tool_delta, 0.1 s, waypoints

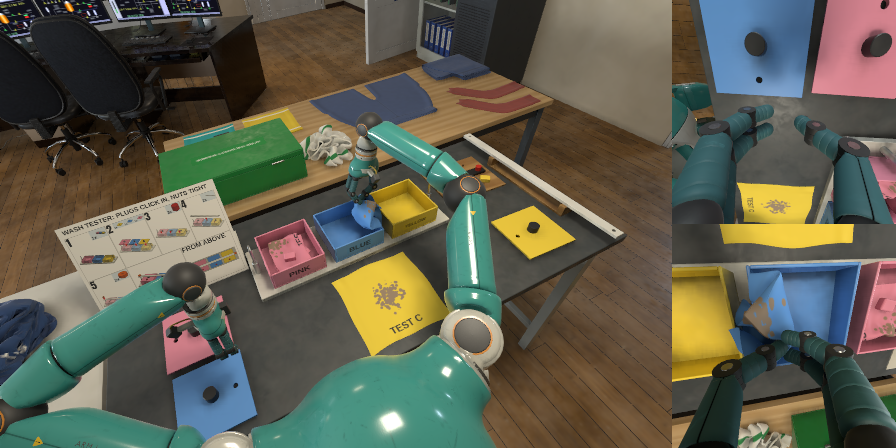R 14 691 785, -14 99 -8, -89 -16 -42, 0, tips 0 -4 142, 12 5 144, -12 6 145. L -314 719 353, 1 100 0, -43 1 90, 22, tips 0 20 145, 12 -19 146, -12 -19 147. Base. Camera 850, -6 71 70, 100 9 0

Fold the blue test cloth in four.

R501509510498500500500t500527481i500477486m500477487 L500499500t500500500i500500500m500500500 B500500500
